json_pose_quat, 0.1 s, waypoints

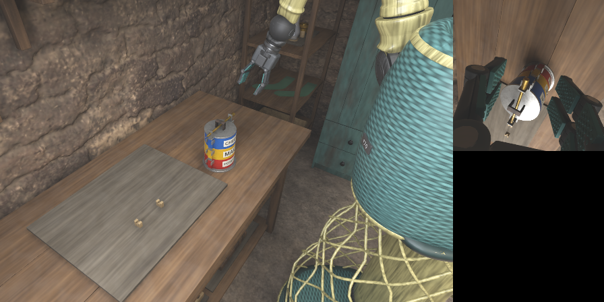R 488 -429 290, 38 3 -92, -83 45 -33, 65. Base. Camera 534 633 824, 2 -77 -63, -100 -6 4
{"arm": {"position": [0.488, -0.429, 0.290], "rotation": [0.173, -0.517, 0.834, -0.088], "gripper": 0.065}, "base": [0.000, 0.000, 0.000]}

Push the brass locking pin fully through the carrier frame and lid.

{"arm": {"position": [0.485, -0.432, 0.296], "rotation": [0.174, -0.517, 0.834, -0.087]}, "base": [0.001, 0.000, 0.000]}
